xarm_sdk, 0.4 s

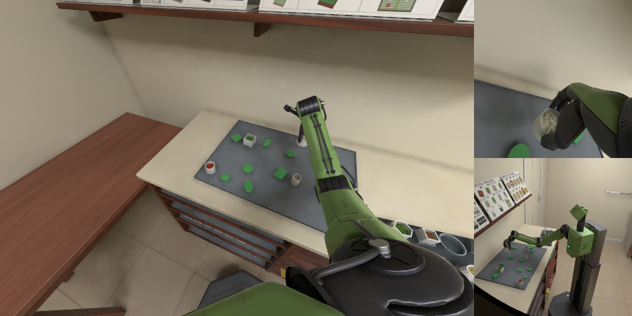R 568 -501 108, -1 0 -100, 39 -92 0, 49, tips 15 13 124, 24 77 125, 6 77 125, -10 42 56. Base. Head -18 48. Camera 125 -25 592, 64 -21 -74, -31 -95 0
arm.set_servo_cartesian([568.2, -500.5, 107.6, -180.0, 0.5, 23.0])
arm.set_gripper_position(432)
arm.move_thumb(15.0, 12.9, 124.4)
arm.move_index(23.8, 76.7, 125.3)
arm.move_middle(6.0, 76.7, 125.2)
arm.move_ring(-9.9, 42.1, 55.9)
base.move(0.0, 0.0, 0.0)
head.move(-18.0, 48.1)

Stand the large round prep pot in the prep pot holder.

arm.set_servo_cartesian([567.4, -500.2, 108.9, -180.0, 0.5, 22.6])
arm.set_gripper_position(303)
arm.move_thumb(16.2, 34.0, 121.2)
arm.move_index(22.8, 65.7, 123.7)
arm.move_middle(5.9, 66.4, 123.1)
arm.move_ring(-9.9, 41.7, 56.6)
base.move(-17.8, 2.1, -13.8)
head.move(-17.9, 48.1)
